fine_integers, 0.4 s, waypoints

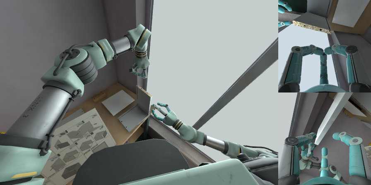R 440 -188 985, 85 53 0, -53 85 -1, 50, tips 0 -33 146, 28 17 146, -28 16 147. L 589 -118 1141, 15 -6 -99, 23 97 -3, 4, tips 0 8 130, 7 -8 130, -7 -8 130. Base. Head -10 46. Camera 105 -17 1499, 68 -12 -72, -17 -98 0
44011,-18848,98499,-4405,15248,4323,4962,0,-3284,14620,2834,1674,14604,-2824,1643,14651,58857,-11772,114141,3372,29633,-657,354,0,837,13039,688,-797,13045,-718,-754,13002,0,0,0,-1749,8007

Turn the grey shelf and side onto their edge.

46696,-16988,98674,-4404,15246,4327,4733,0,-3034,14620,2682,1569,14607,-2574,1493,14651,58849,-11790,114152,3374,29631,-670,1476,0,-1422,10985,-1891,596,9597,1823,597,9603,1,-2,-3,-1738,8009
